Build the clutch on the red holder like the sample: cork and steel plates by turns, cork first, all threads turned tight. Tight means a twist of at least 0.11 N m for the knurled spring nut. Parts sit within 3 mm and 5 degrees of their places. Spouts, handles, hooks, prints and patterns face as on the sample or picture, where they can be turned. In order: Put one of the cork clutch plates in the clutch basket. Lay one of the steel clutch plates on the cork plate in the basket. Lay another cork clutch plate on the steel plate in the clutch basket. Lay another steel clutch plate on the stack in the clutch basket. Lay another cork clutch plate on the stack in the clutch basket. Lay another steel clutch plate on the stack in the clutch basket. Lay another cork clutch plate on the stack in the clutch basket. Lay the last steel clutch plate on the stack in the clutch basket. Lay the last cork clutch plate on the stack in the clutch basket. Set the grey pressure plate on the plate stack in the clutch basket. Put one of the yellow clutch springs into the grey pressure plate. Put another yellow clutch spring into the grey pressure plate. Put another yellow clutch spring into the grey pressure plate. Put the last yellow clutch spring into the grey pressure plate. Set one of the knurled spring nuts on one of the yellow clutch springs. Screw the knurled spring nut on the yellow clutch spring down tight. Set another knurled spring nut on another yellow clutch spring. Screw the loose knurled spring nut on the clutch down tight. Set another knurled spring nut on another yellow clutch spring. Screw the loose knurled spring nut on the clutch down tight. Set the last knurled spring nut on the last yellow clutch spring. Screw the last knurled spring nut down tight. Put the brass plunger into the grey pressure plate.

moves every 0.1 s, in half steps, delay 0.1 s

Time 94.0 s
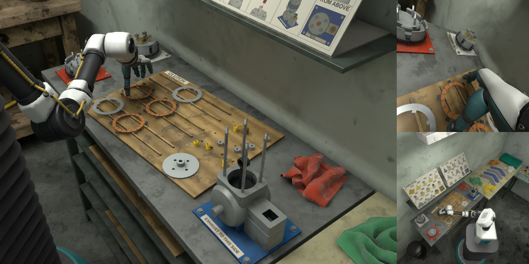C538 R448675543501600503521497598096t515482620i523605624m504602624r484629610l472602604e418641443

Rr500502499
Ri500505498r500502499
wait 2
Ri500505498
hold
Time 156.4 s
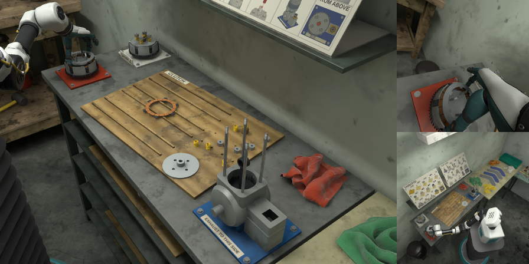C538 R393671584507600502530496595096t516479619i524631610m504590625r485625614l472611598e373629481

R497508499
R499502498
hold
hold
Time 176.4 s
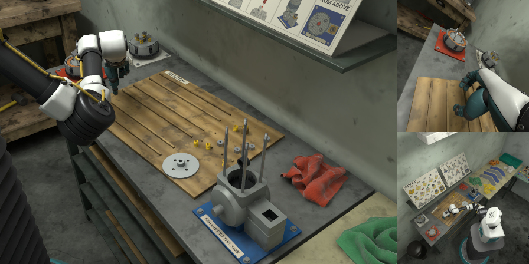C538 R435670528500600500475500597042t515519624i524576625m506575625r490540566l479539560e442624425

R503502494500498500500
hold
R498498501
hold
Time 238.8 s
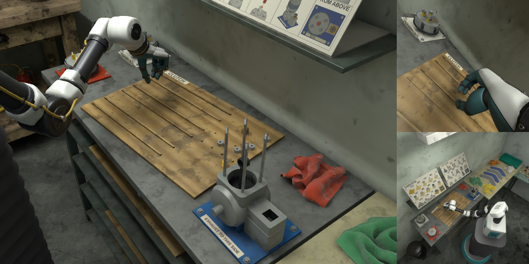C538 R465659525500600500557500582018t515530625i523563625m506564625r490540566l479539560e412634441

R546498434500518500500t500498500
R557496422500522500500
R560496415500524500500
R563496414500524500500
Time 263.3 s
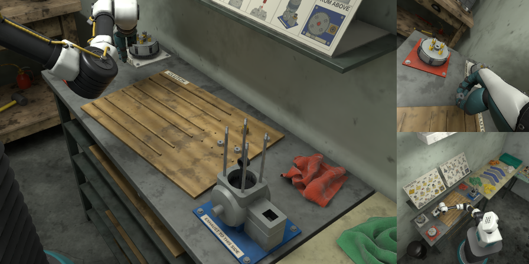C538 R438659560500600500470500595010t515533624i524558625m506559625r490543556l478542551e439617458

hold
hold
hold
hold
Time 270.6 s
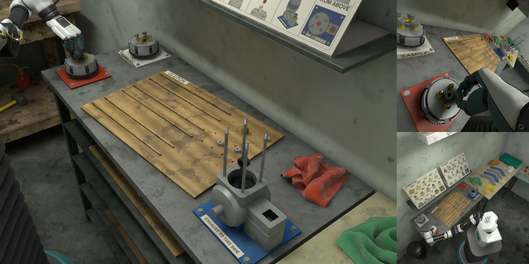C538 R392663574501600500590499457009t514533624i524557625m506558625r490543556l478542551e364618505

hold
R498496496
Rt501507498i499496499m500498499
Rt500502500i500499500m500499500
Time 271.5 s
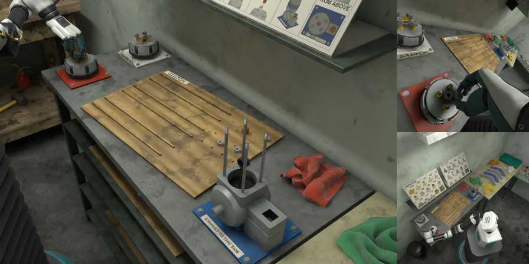C538 R392663574501600500590499457016t516530624i524561625m506561625r490543556l478542551e364618505

R499498498501496502500t500501500i500502500m500502500r500498503l500499503
R499496498501488502500r500497504
R498490501500474500500i500502500m500502500r500498506l501498506
R496484502500456500500t499500500l500499503
R496488500502428499500r500501503l500500503
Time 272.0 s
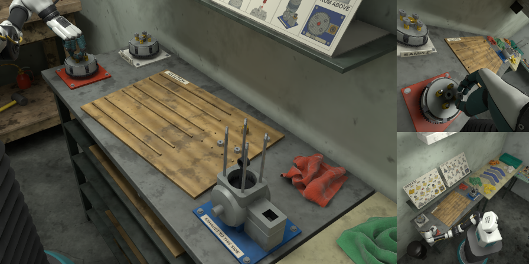C538 R393663574500600500594500465017t516530624i524562625m506563625r490540560l478540554e363620503

R496494497502404499500i500501500r500500502l500500502
R498498496500394500500r500500502
R499496498500392500500r500500502l500500502
R499496498502392499500r500500502
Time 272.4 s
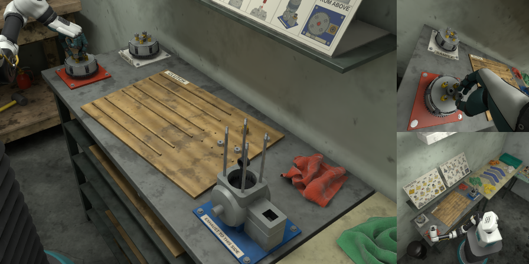C538 R392662574499600500597501525018t515530624i524563625m506563625r490541564l478540557e363632490

R499496498502392499500l500500501
R499496498501392497500
R499498498501392497500l501499501
R499498498500390500500
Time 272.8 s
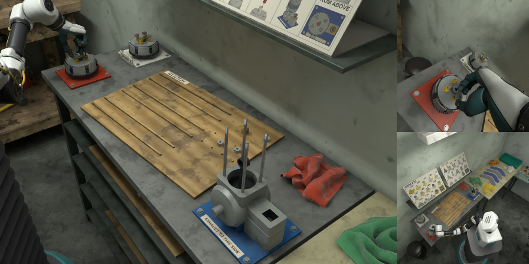C538 R392662575501600500543500590018t515530624i524564625m506563625r490541566l478540559e375641477

R496496497498392501500
R496496497498390501500
R497496499501390502500
R499498498499392503500
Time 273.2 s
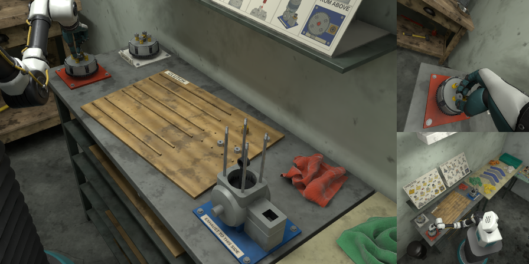C538 R392662574501600500476500597018t515530624i524564625m506563625r490541566l479539560e389639477

R499496498498390501500
R499496498498392501500
R499494498498392501500
R499496498498396501500
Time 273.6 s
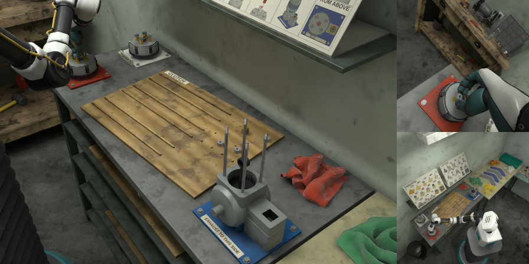C538 R392662574501600500415501553018t515530624i524564625m506563625r490541566l479539560e400630488

R497496499499402503500
R496500497501424502500
R498504496500448500500
R497504495499474498500
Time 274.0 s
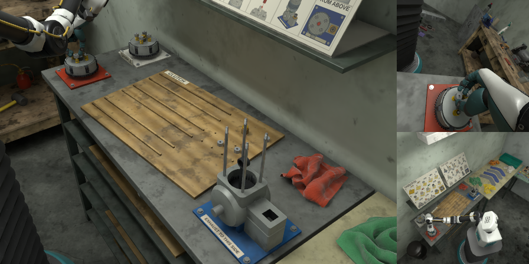C538 R392662575500600500401500489018t515530624i524564625m506563625r490541566l479539560e396616505

R498498496
hold
hold
R499496498500504500500t500504500i500496500m500496500
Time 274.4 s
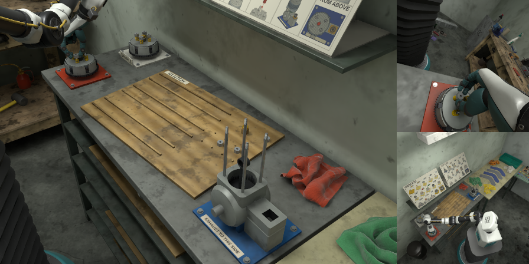C538 R392663574500600500403500477018t515530624i524564625m506563625r490541566l479539560e394612508

R497496499502512499500
R499496498502536499500t500504500i500496500
R498498496500564500500t500501500i499500500m500501500
R497498495500588500500t501507498i499497499m500499499r500500499l500500499
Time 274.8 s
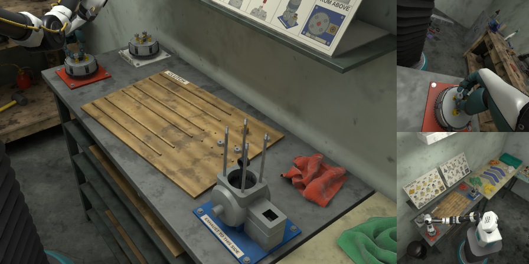C538 R392663575501600500401501488013t515532624i524561625m506559625r490541566l479539560e395615505

R497498495501602502500t502513496i498494498m500495498r500500497l500500497
R496496495501608502500t503517494i499492497m500493497l501500497
R495496498500610500500r500500497
R495496498500612500500t504516494i499491497m500493497r500500497l501501498
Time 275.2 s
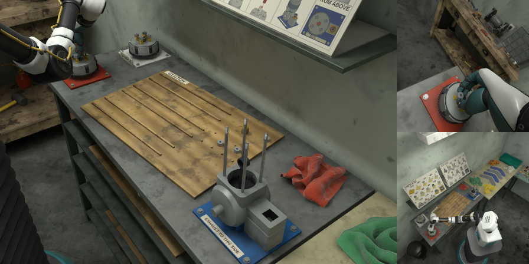C538 R393663574500600500416501554009t513535624i523560625m506559624r490540563l479539557e401630488

R495496498502612499500l500500498
R495496498502610499500t505516495r500500497l500500498
R494496501502610499500r500500497l500500498
R494496501500610500500
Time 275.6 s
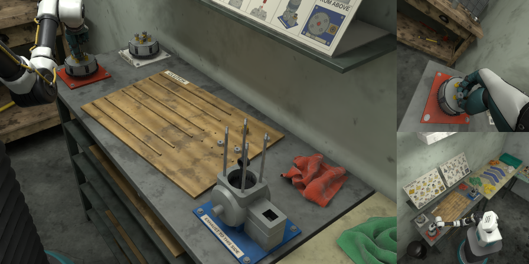C538 R393664574500600500479500598008t512535623i524559625m506558624r491540561l479539555e390640477

R494496501499610498500t506516494r500501497l500501498
R496496502499612498500
R495496503499610498500
R495496503499610498500m500495498r499501499l500501499
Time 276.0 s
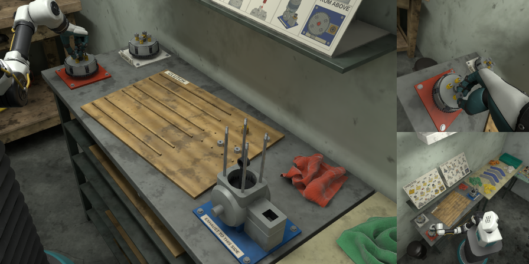C538 R393664574499600500554501584008t513535624i524559625m506557624r491541557l479540553e371640478

R495496503499610498500
R497496504499608498500
R497494504499610498500t506517495r500501499l500501499
R497494504499610498500
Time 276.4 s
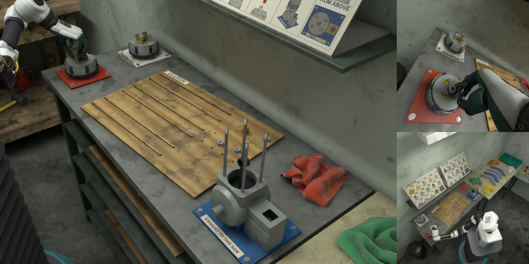C538 R392664574499600500598501522008t513535623i524559625m506557624r490542557l478541552e363632490

R497494504499604498500
R499494503497566499500
R501494502498526501500t507516494
hold
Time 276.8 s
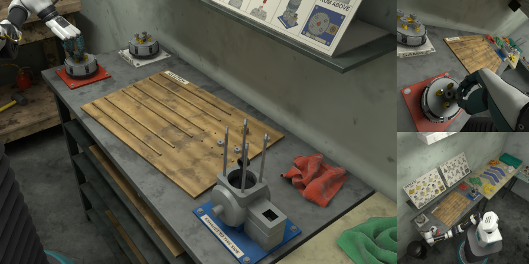C538 R392664574500600500590500455008t513535624i524559625m506558624r490543556l478542551e364617506

hold
R501494502500496500500t506512496i498493498m500495498
R501494502500490500500t502504499i499498499m500499499
R501490502499476498500t500499500i500501500m500501500
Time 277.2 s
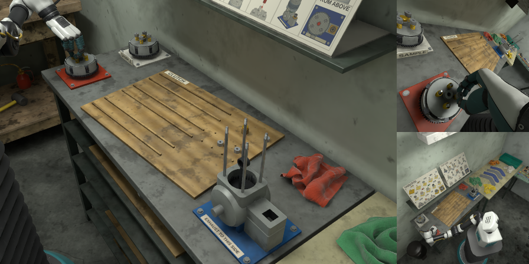C538 R392664574500600500589500455008t513535624i524559625m506557624r490543556l478542551e364617506

R501488502501460497500t500497500i500503500m500504500
R498490501500432500500t500498500
R497492499500408500500
R496496495499394498500
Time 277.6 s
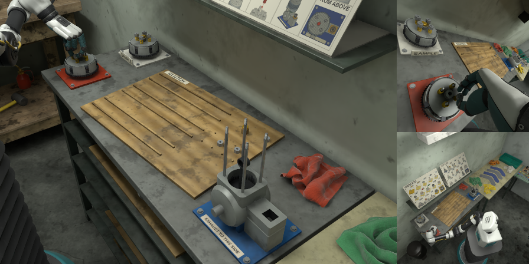C538 R393663575500600500598500482015t513531624i524562625m506561624r490543556l478542551e363624499

R497496495501390497500
R498496496500390500500
R499496498500390500500t500499500m500501500r500499502l500499501
R500496500502390499500t501499500m500501501r500497503l500500503
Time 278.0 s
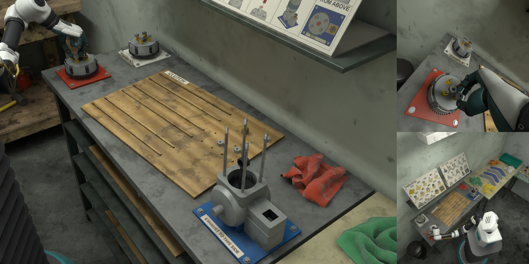C538 R392663574500600500583500555016t513531624i524563625m506561624r490543556l478542551e365636484

R499496498502390499500t502499500i500501500m500502501r500498506l500499504
R497496499500392500500r500499504l500499503
R497496499500392500500r500500503l501497504
R497498499500390500500r500500502l501498503
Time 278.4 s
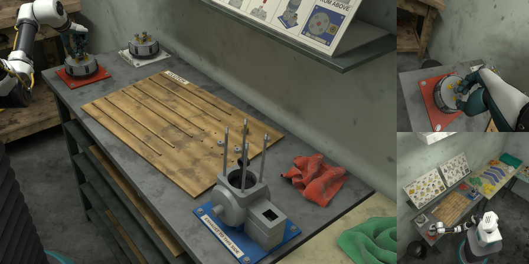C538 R392663574501600500520500598018t514530624i524563625m506563625r490540561l478541555e378641477

R499496498500390500500r500500502l501499503
R499496498498390501500r500500502
R499496498498390501500r500500502l500500502
R499496498499392503500r500500502
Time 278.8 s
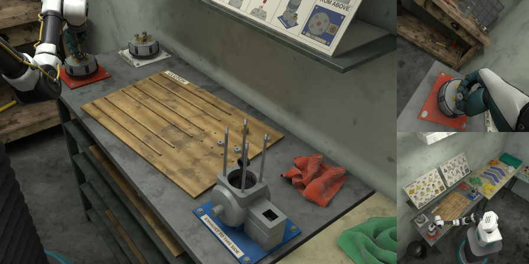C538 R392663574502600500445500584018t515530624i524564625m506563625r490540563l479539558e397636480

R499496498498392501500r500500502
R499496498498396501500
R497494499498400501500
R496498497498418501500
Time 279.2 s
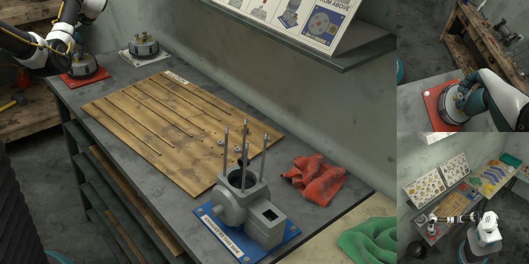C538 R393663575501600500401500514018t515530624i524564625m506563625r490540566l478539559e398620501

R496502497500440500500
R497504495500468500500
hold
hold
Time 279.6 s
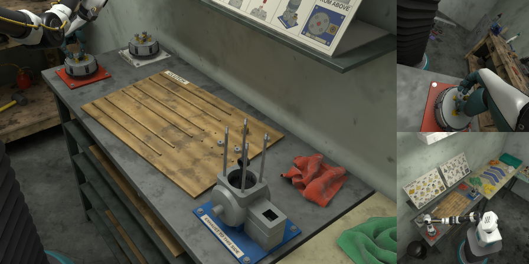C538 R392664575500600500402500478018t515530624i524564625m506563625r490540566l478539559e394612508

hold
R499496498500504500500t500503500i500497500m500497500
R497496499500512500500t500504500i500496500m500496500
R499498498502536499500i500496500m500495500
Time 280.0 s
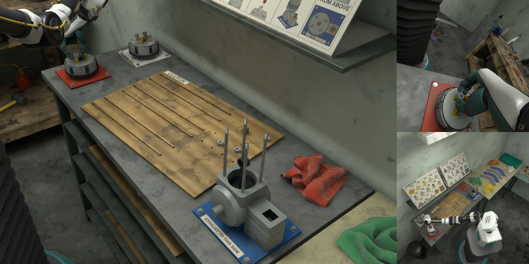C538 R392664574500600500402500478018t515530624i524563625m506563625r490540566l478539559e394612508

R499498498502564499500t500499500m500499500
R498498496500588500500t500505498m500499499
R498496496500602500500t502511497i499495498m500497498r500500497l501501498
R496496497500608500500t502518494i498492497m500493497
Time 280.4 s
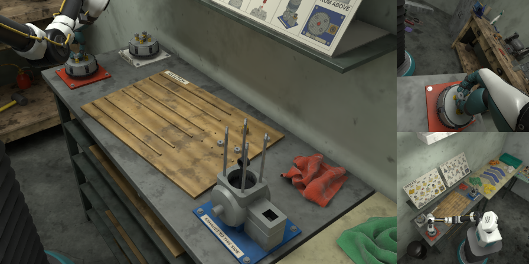C538 R393664575501600500402501518013t515532624i524560625m506559625r490540566l478539559e399623497

R496496497501610502500r500500497l501500497
R495496498501610502500t503516495i498491497m499493497r500500497l500500498
R495496498502610499500r500500497l500500498
R496496500502612499500r500500497l500500498
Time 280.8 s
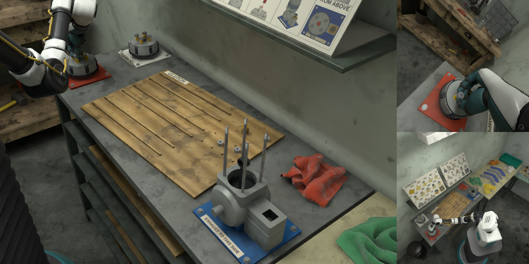C538 R393664574500600500442500582009t514534623i524560625m506558624r490540562l479539556e398636480

R496496500500610500500r500500497l501501498
R496496502500610500500
R496496502499610498500r500501497l500501498
R496496502499610498500
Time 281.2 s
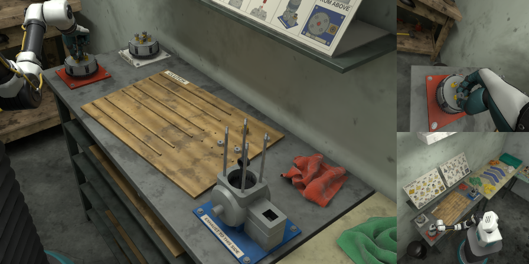C538 R393664574499600500517500599009t514534624i523559625m506558624r490540559l479540554e380641476

R496496502499610498500
R496496502499610498500r499501499l500501498
R496496502497610499500
R498496501497612499500
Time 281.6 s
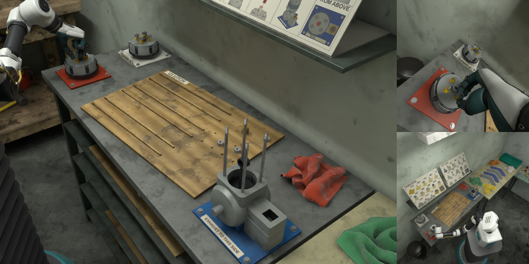C538 R392664574499600501581500558009t514534624i523559625m506557624r490541557l479541552e365637482

R498496501497610499500r500502499
R498494501497610499500
R498494501497604499500
R499494498497568499500
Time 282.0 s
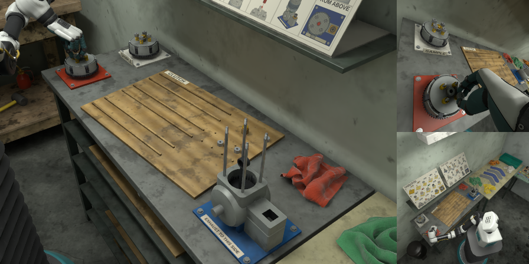C538 R392664574500600501597501474009t513534624i523559625m505558624r490543556l478542551e363621503

R499494498497528499500
hold
hold
R499494498500496500500t504512496i499494498m500495498
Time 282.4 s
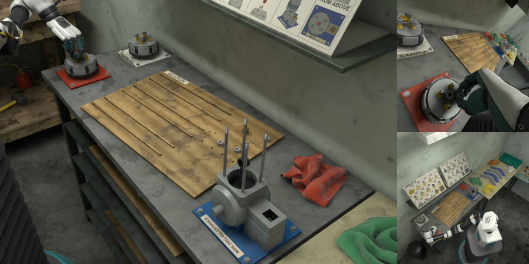C538 R392664574500600500589500455009t513534624i523559625m505558624r490543556l478542551e364617506

R499494498500490500500t501504499i500498500m500498500
R499488498500476500500t500499500i500501500m500501500
R497482499500460500500t500497500i500503500m500503500
R497484499500432500500
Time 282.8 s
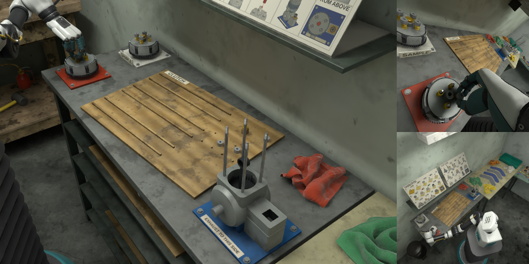C538 R392664574500600501592500462011t513533624i524560625m505558625r490543556l478542551e364619504

R496492497499408498500i500502500
R497498495499394498500m500501500
R498496496499390498500t501499500i500501500m500502500r500499502l500499501
R499496498500390500500r500498506l501498505
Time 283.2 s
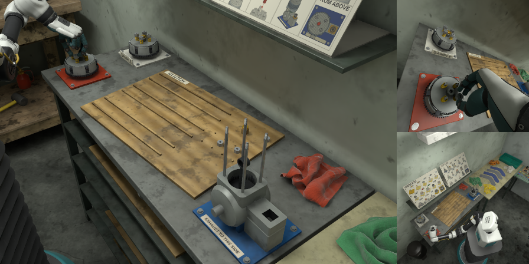C538 R392662574500600500598500520015t513531624i524562625m505561624r490543556l478542551e363631491

R499496498500392500500m501502501r500498505l500498504
R499496498502392499500r500497505l501498506
R497496499502390499500r500498503l500499504
R496498497500390500500i500501500r500499503l501500504
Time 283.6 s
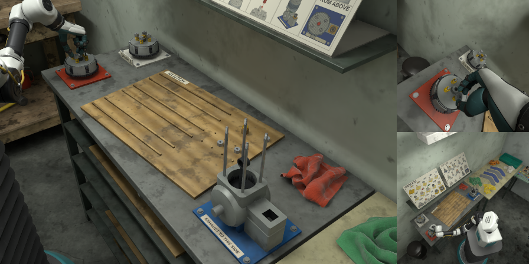C538 R392662575500600500548500588018t514530624i524563625m506563625r490540562l479539556e374641477

R498498496500390500500l500500502
R499498498500390500500t501499501r500500502
R497496499500390500500r500501501
R497496499498392501500r500501501
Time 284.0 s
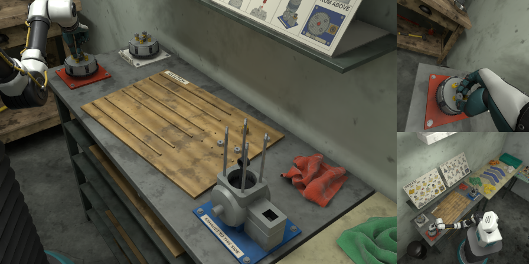C538 R392662574501600501471500596019t515530624i524564625m506564625r490539565l479539559e393638478

R499496498498392501500r500501501
R499496498498390501500
R499496498498390501500
R499496498498394501500
